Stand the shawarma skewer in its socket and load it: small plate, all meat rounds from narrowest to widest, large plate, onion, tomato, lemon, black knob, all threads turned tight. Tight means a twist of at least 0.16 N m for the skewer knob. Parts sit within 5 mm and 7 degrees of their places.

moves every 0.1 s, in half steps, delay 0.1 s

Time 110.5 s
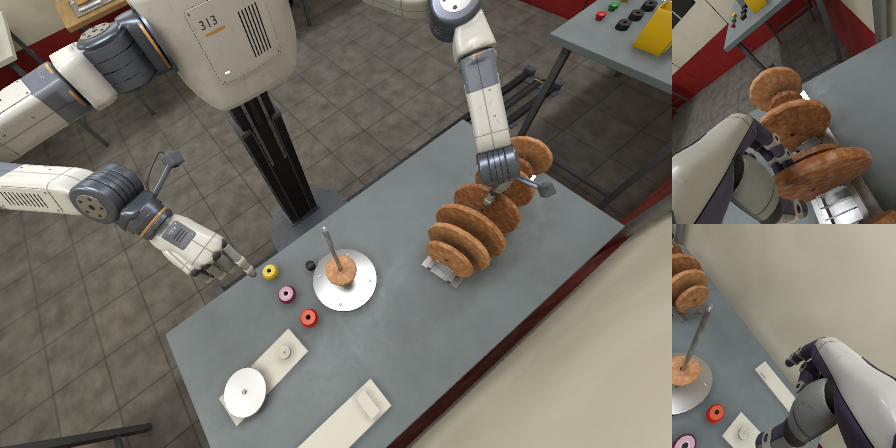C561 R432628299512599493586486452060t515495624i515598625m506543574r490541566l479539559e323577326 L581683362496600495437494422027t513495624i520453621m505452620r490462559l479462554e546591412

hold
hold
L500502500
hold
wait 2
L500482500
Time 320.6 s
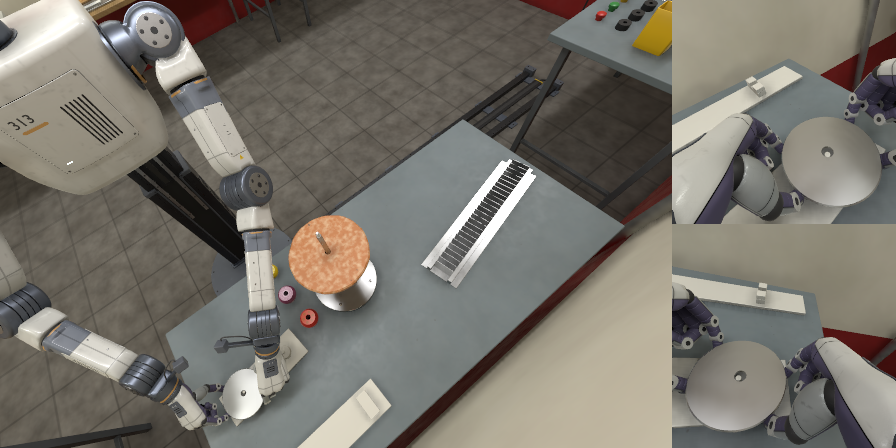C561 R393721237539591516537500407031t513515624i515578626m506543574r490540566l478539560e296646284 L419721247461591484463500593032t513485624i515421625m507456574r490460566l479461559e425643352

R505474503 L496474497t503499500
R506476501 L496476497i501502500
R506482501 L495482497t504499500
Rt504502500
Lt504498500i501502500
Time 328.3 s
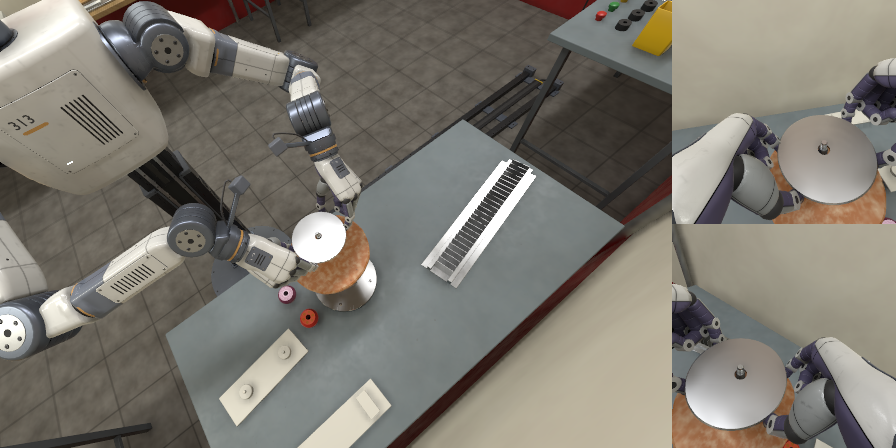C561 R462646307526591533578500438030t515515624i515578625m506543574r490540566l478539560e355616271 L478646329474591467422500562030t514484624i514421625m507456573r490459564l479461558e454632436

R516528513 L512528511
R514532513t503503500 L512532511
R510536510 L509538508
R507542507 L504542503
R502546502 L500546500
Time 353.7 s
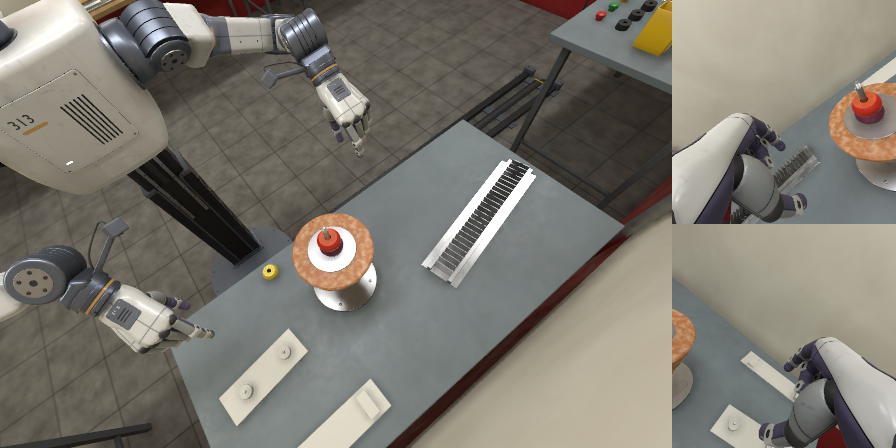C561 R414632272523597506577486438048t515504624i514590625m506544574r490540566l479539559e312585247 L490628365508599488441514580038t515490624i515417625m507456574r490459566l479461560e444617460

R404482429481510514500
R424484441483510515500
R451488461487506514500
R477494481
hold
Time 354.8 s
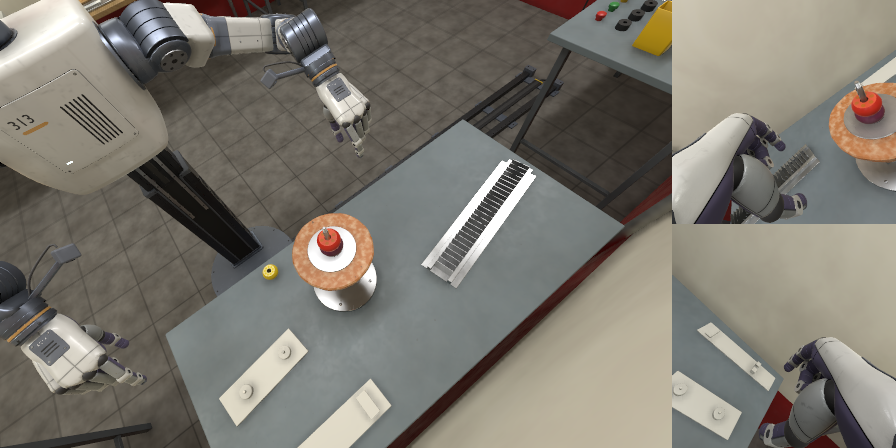C561 R394628256511599491574486434048t515504624i514590625m506544574r490540566l479539559e291578249 L490628365508599488441514580038t515490624i515417625m507456574r490459566l479461560e444617460

B500518500
B500531499
B500543499
L509506506500500502500 B500552499
B500560500
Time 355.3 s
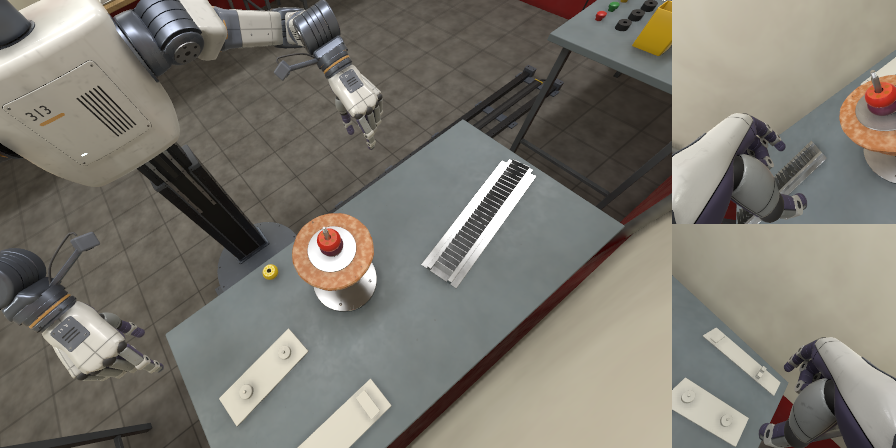C561 R402629263511599491574486434048t515504624i514590625m506544574r490540566l479539559e300578256 L498627371509599489441514580038t515490624i515417625m507456574r490459566l479461560e454617467

L504502503 B500563499
B499564499
B499563499
B500560499
L500500500 B500552499
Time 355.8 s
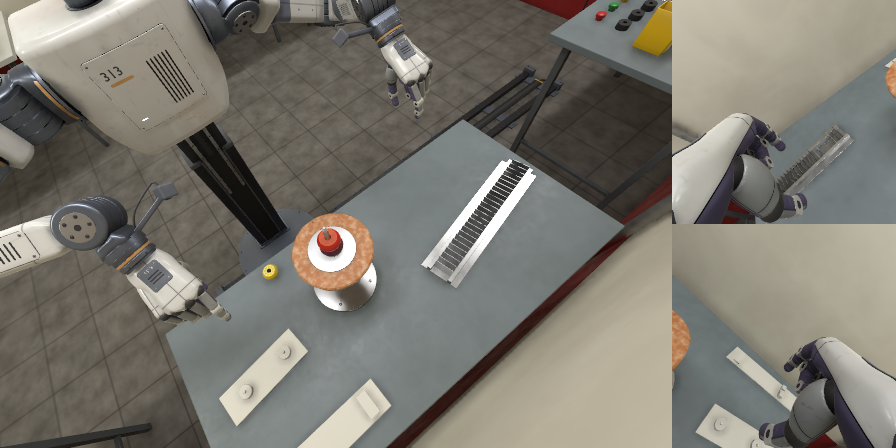C561 R429628283511599491574486434048t515504624i514590625m506544574r490540566l479539559e326578276 L525628391508599489441514580038t515490624i515417625m507456574r490459566l479461560e481617486

B499542499
B499531500
B500519500
hold
hold
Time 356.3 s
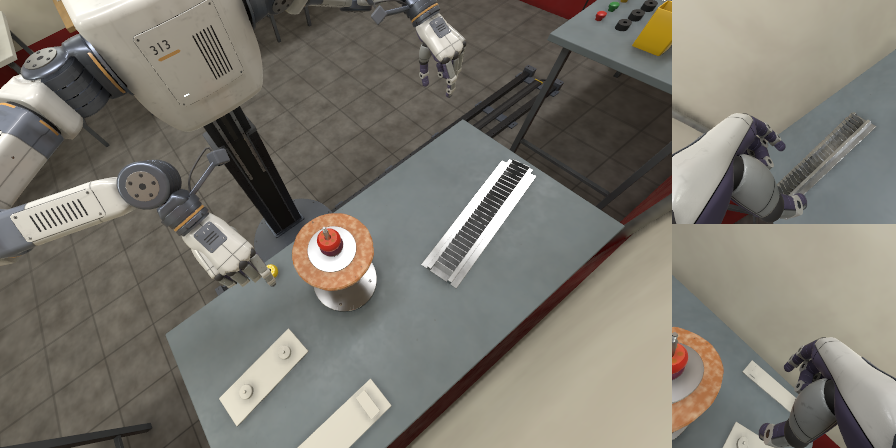C561 R446628296511599491574486434048t515504624i514590625m506544574r490540566l479539559e343578289 L543628404507599488442514580038t515490624i515417625m507456574r490459566l479461560e497617499

hold
hold
hold
hold
hold
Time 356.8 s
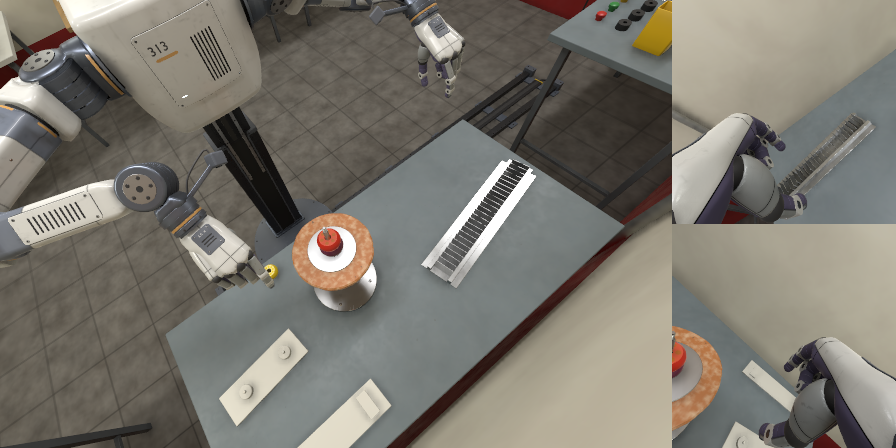C561 R445628295511599491574486434048t515504624i514590625m506544574r490540566l479539559e342578289 L542628403508599489442514580038t515490624i515417625m507456574r490459566l479461560e497617498

hold
hold
R494532501494492499500t500503500i501498500 L488498481504506503500
R487566503490482498500t500507500i501494500m500500498r500501498l500500499 L478498461509510506500
R475600511491476496500t500503500i500497500m500499500r500501500l501500500 L466496440513516507500
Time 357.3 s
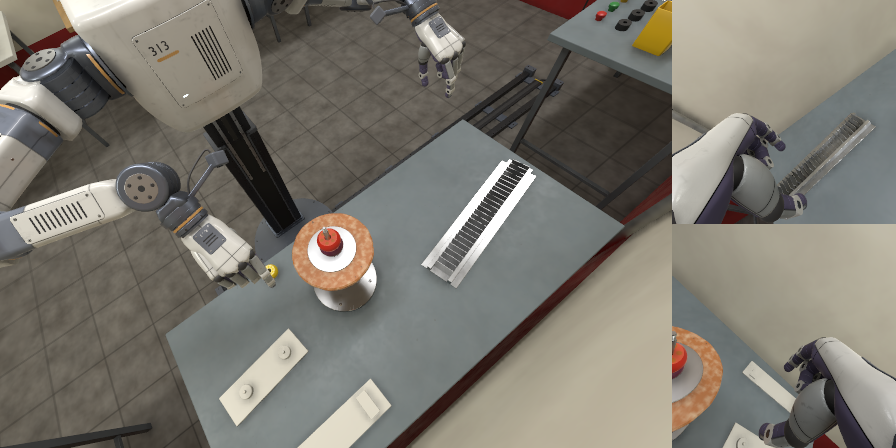C561 R445630295512599490575484435047t515504624i515589625m506544574r490540566l479539559e342579289 L541628402507599489443513581038t515490624i515417625m507456574r490459566l479461560e499616498

R468610518495476495500t500499500i500501500m500500501 L458496428513518507500
R467592520498484498500r500500501l500500501 L463498441507514506500
R476560517502490498500 L473498462504508503500
R484540517 L481500474502506502500
R484538517502496500500 L485500474502506502500
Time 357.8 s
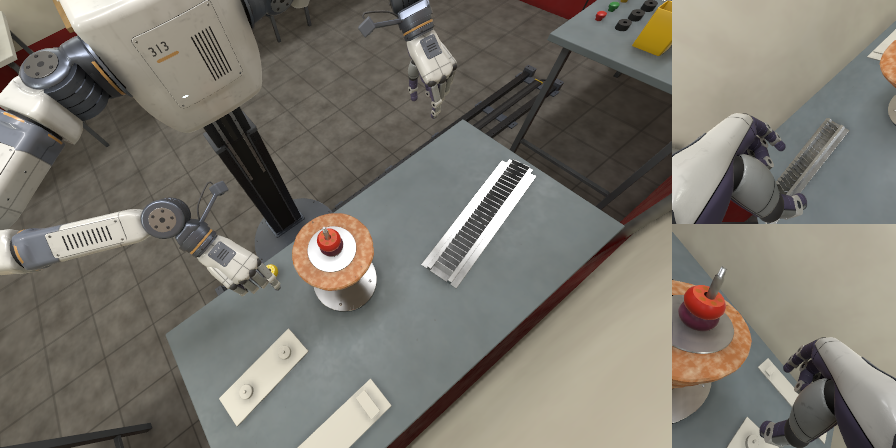C561 R439653299516598488584480449045t515506624i515588625m506544575r490541566l479539560e333590293 L532627388502600497452503588038t515490624i515417625m507456574r490459566l479461560e515600492

R485538515504496499500e483526513 L483500472502506502500
R485538513504496499500e470556526 L481498472500506502500
R483542515506496499500e459582542 L478498469500508502500
R478544520506496499500e455586552 L476498466500508502500
R475546521506498499500e456578556 L476500466500508500500
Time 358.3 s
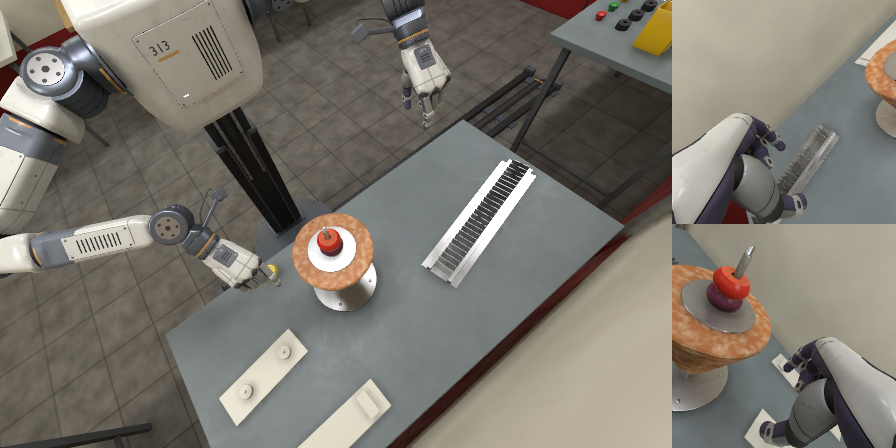C561 R435663303516598492586482452045t515506624i515588625m506544575r490541566l478539560e327602298 L527627381500600499457501590038t515490624i515417625m507456574r490459566l479461560e522585487

R475550523508498500500e460568555 L476500466500508500500e523410460
R474556525511498498500e462558557 L473500462498508502500
R464574535515498497500e458554565 L462502445496510501500
R453592549521500498500e455546570 L449500430494514499500
R445606556527502497500e458534563 L442504427491516496500
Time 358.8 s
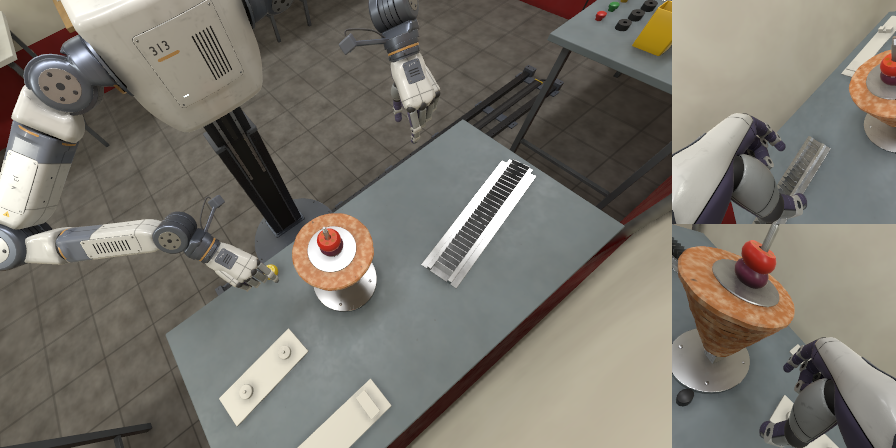C561 R428677311518598501587485452045t515506624i515588625m506544575r490541566l478539560e316619313 L520627371499600497464502593038t515490624i515417625m507456574r490459566l479461560e528560474

R445612556531502498500e464532564 L443504431487516495500
R451610551531504496500e474538566 L456504446487514495500
R458606546531506496500e484536558 L467502463487512495500
R471590531527506497500 L481502482
R487564514519506498500 L493500494496502499500
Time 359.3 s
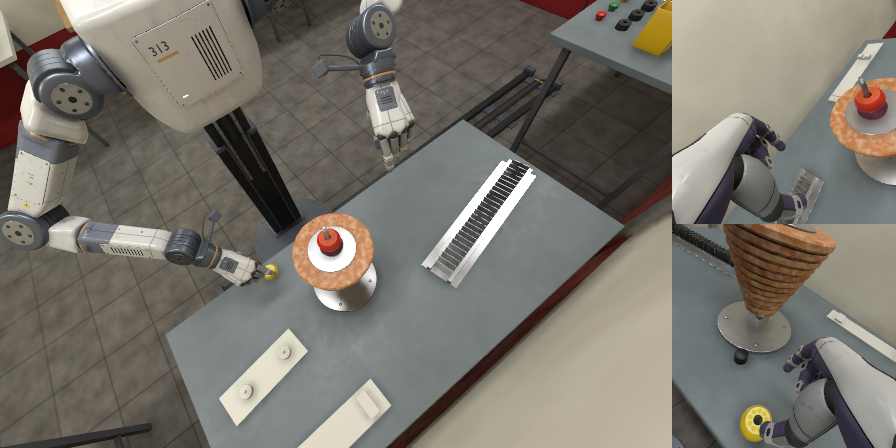C561 R415705325521594526585496447045t515506624i515588625m506544575r490541566l478539560e308628330 L507628355502599488477512597038t515490624i515417625m507456574r490459566l479461560e532551454

R495536503
hold
hold
hold
hold
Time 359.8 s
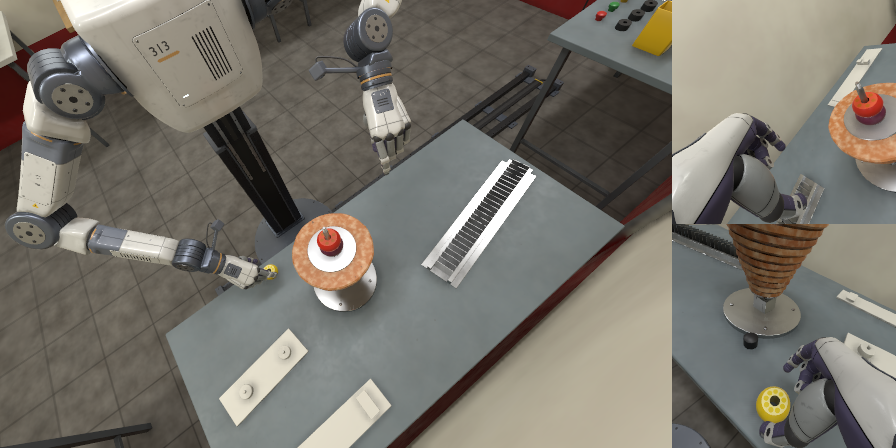C561 R413714327523591534583499445045t515506624i515588625m506544575r490541566l478539560e310630330 L506628354503599486478514597038t515490624i515417625m507456574r490459566l479461560e533551454

R500518500
R500534498
R500540498502500500500
R500536498
R500534500
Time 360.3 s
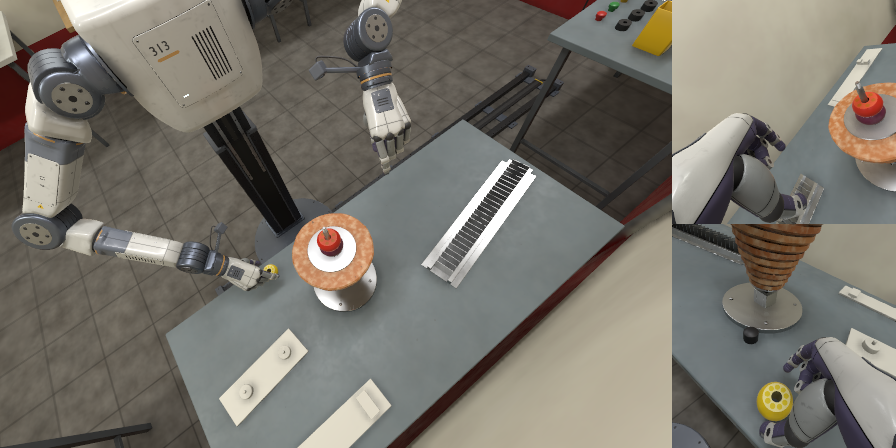C561 R413719327523591534583500445045t515506624i515588625m506544575r490541566l478539560e312632330 L506628354503599486478514597038t515490624i515417625m507456574r490459566l479461560e533551454

R500532500
R500520500
R500508500
hold
hold
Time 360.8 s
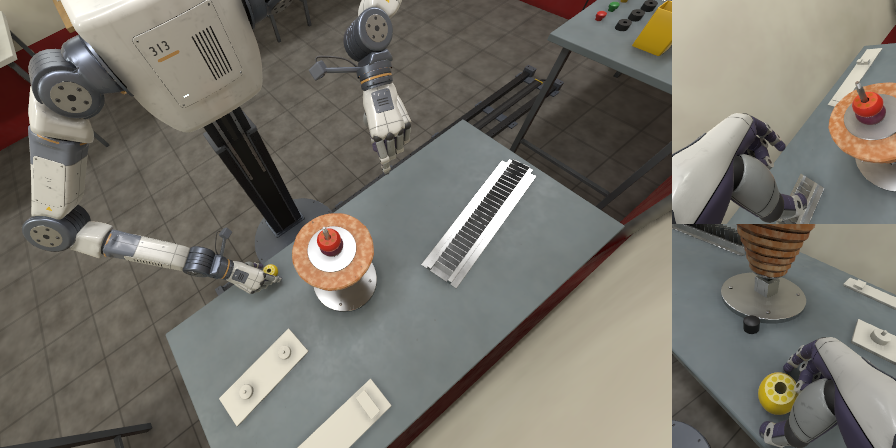C561 R413725327523591534583500445045t515506624i515588625m506544575r490541566l478539560e315635330 L506628354503599486478514597038t515490624i515417625m507456574r490459566l479461560e533551454

Rt500505500i500495500
hold
Rt500505500i500495500
Rt500505500i500495500
Ri500495500
Rt500503500i500495500
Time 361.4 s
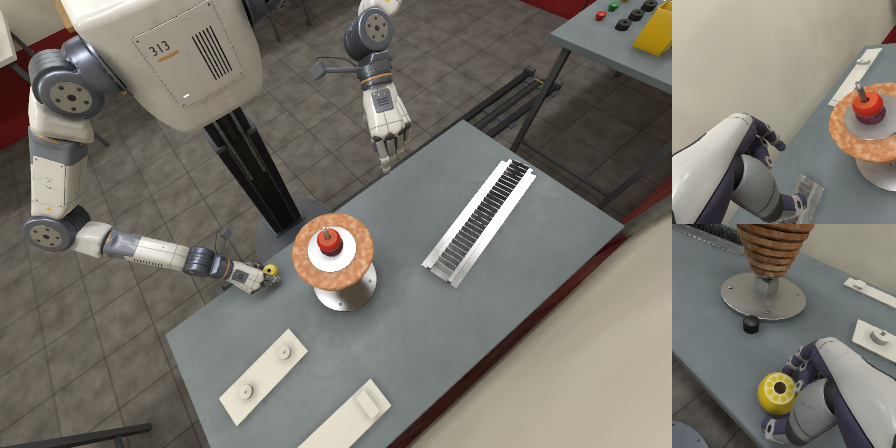C561 R413725327522591534583500445036t515512624i515582625m506544575r490541566l478539560e315635330 L506628354503599486478514597038t515490624i515417625m507456574r490459566l479461560e533551454

Rt500503500i500495500
Rt500504500i500495500
Rt500502500i500498500
Rt500505500i500495500m500500497r500500498l501500498
Rr500500497
Rt501507499i501494499m500500497l501500497
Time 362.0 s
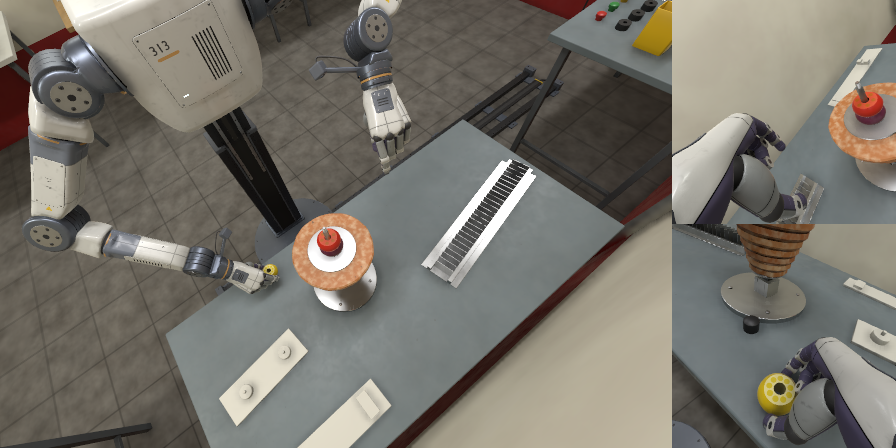C561 R413725327522591534583500445031t515514624i515577626m506544573r490541565l479539559e315634330 L506628354503599486478514597038t515490624i515417625m507456574r490459566l479461560e533551454

Rt501507499i501493499m500500497r500500497
Rm500500497r500500497l500500498
Rm500500497r500500497l500500498
R500496500
R500484500m500500498r500501498l500501498
R500470500
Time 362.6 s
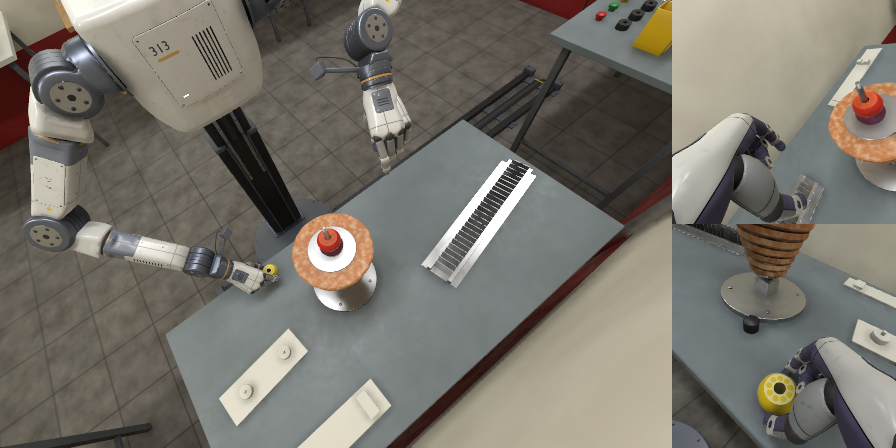C561 R413725327522591534583500445030t515515624i515577625m506544568r490540561l479539555e315634330 L506628354503599486478514597038t515490624i515417625m507456574r490459566l479461560e533551454

R502450500
R505428497
R514400493
R522380490498500502500
R535368487
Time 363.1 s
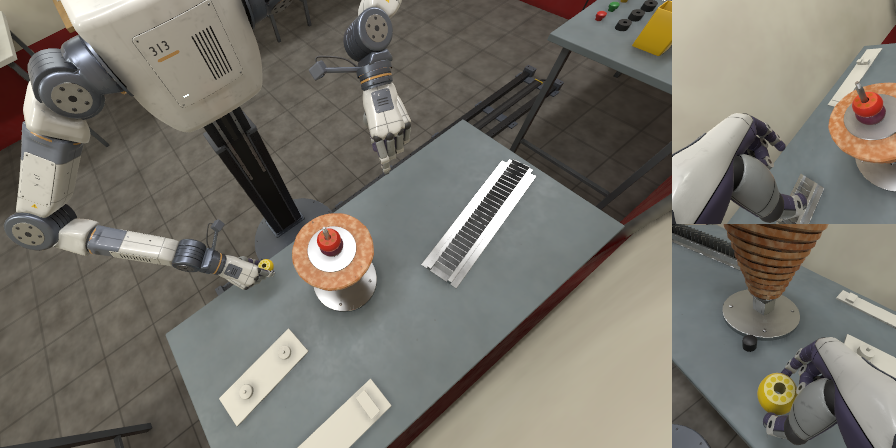C561 R415710326522591534583500445030t515515624i515577625m506544567r490541559l479540554e310629329 L506628354503599486478514597038t515490624i515417625m507456574r490459566l479461560e533551454

R544368485498498502500
R554372485
R560372486498498502500
R568376488
R574380489500498500500
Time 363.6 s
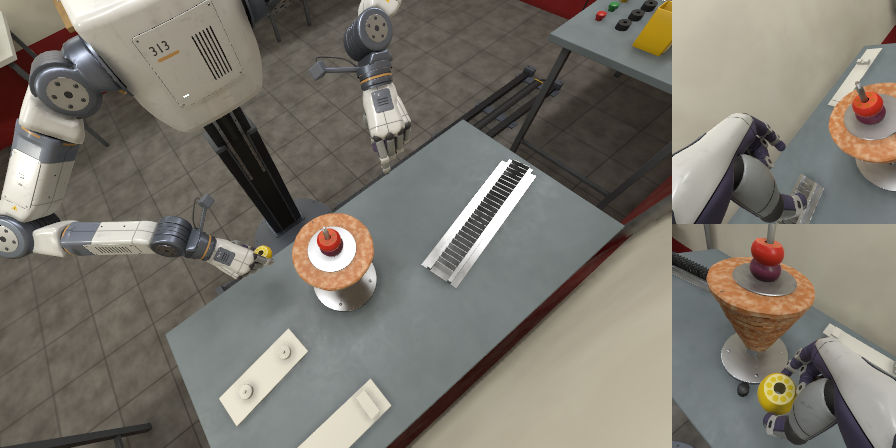C561 R426676323521592532584500445030t515515624i515577625m506544567r490541559l479540554e313623320 L506628354503599486478514597038t515490624i515417625m507456574r490459566l479461560e533551454

R582386490500496500500
R588390490500496500500
R594398491502496500500
R601406494502496500500e637506459
R611416498502494498500e643500468
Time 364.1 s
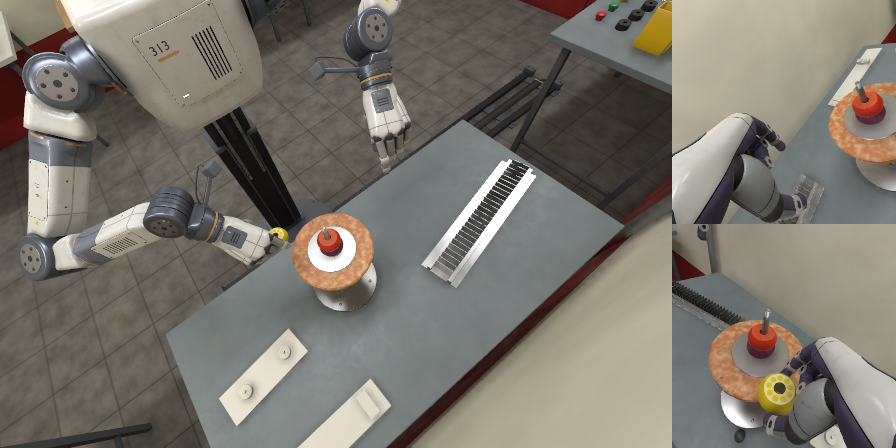C561 R447647320520592533585500448030t515515624i515577625m506544567r490541559l479540554e338626307 L506628354503599486478514597038t515490624i515417625m507456574r490459566l479461560e533551454

R612432501502494498500e637492479
R595464503503494496500
R569494504503496496500
R535506501
R510502500
